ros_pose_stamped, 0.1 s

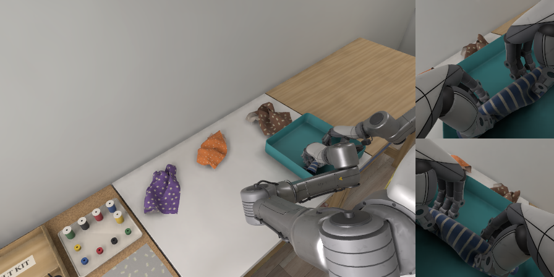R 440 -341 843, 6 18 -98, 99 12 8, 14, tips 16 37 133, 25 67 135, 7 66 135, -11 62 131. L 440 -245 844, 5 -18 -98, -99 12 -8, 7, tips 16 -37 134, 25 -64 135, 6 -56 135, -11 -61 131. Base. Camera 46 549 1783, 58 -41 -70, -62 -79 -5
right_pose: {position: {x: 0.4397, y: -0.3406, z: 0.8434}, orientation: {x: -0.657, y: -0.748, z: -0.086, w: 0.035}}
right_gripper: {position: 0.0135}
right_thumb: {thumb_x: 0.0163, thumb_y: 0.0365, thumb_z: 0.1334}
right_index: {index_x: 0.0248, index_y: 0.0668, index_z: 0.1348}
right_middle: {middle_x: 0.0067, middle_y: 0.0657, middle_z: 0.1347}
right_ring: {ring_x: -0.0114, ring_y: 0.0618, ring_z: 0.1314}
left_pose: {position: {x: 0.4396, y: -0.2446, z: 0.8437}, orientation: {x: 0.658, y: -0.748, z: 0.084, w: 0.038}}
left_gripper: {position: 0.0068}
left_thumb: {thumb_x: 0.0164, thumb_y: -0.0374, thumb_z: 0.1335}
left_index: {index_x: 0.0250, index_y: -0.0643, index_z: 0.1346}
left_middle: {middle_x: 0.0061, middle_y: -0.0564, middle_z: 0.1352}
left_ring: {ring_x: -0.0115, ring_y: -0.0614, ring_z: 0.1311}
base: {forward: 0.0000, left: 0.0000, turn_left: 0.000}

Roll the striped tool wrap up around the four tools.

right_pose: {position: {x: 0.4338, y: -0.3406, z: 0.8393}, orientation: {x: -0.659, y: -0.747, z: -0.072, w: 0.053}}
right_gripper: {position: 0.0117}
right_thumb: {thumb_x: 0.0163, thumb_y: 0.0376, thumb_z: 0.1331}
right_index: {index_x: 0.0246, index_y: 0.0660, index_z: 0.1347}
right_middle: {middle_x: 0.0067, middle_y: 0.0664, middle_z: 0.1347}
right_ring: {ring_x: -0.0115, ring_y: 0.0624, ring_z: 0.1314}
left_pose: {position: {x: 0.4338, y: -0.2445, z: 0.8396}, orientation: {x: 0.659, y: -0.747, z: 0.069, w: 0.054}}
left_gripper: {position: 0.0040}
left_thumb: {thumb_x: 0.0164, thumb_y: -0.0390, thumb_z: 0.1335}
left_index: {index_x: 0.0249, index_y: -0.0636, index_z: 0.1340}
left_middle: {middle_x: 0.0067, middle_y: -0.0549, middle_z: 0.1345}
left_ring: {ring_x: -0.0115, ring_y: -0.0613, ring_z: 0.1312}
base: {forward: -0.0001, left: -0.0001, turn_left: 0.000}
